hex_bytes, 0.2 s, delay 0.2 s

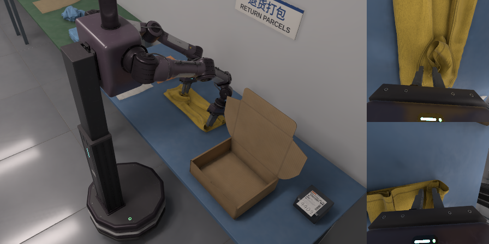R 192 1216 1230, -37 88 -29, -70 -47 -54, 22. L 54 1209 1510, -20 97 -16, -77 -26 -59, 22. Base. Camera 2042, 2 70 71, 100 -4 0

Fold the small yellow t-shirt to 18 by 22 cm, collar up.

80282E7258D07F37FACDE7F880C72C8A97EF7FDCC0800800800
